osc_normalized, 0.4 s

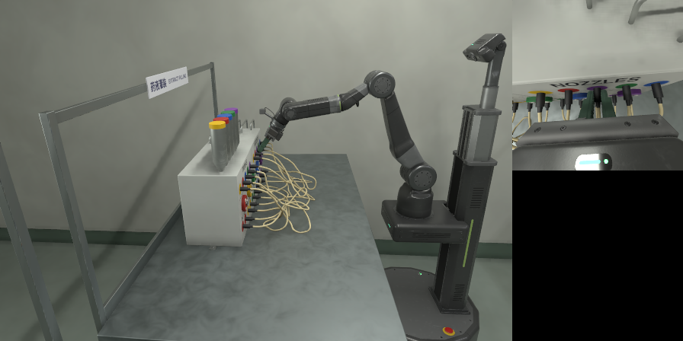R 739 -24 213, 58 -1 -82, -2 -100 0, 13. Base. Camera 566 1484 686, 12 -93 -36, -99 -11 -5

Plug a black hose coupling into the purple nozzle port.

[-0.004, -0.001, 0.004, 0.001, 0.004, 0.001, 0.58, -0.007, 0.000, 0.000]
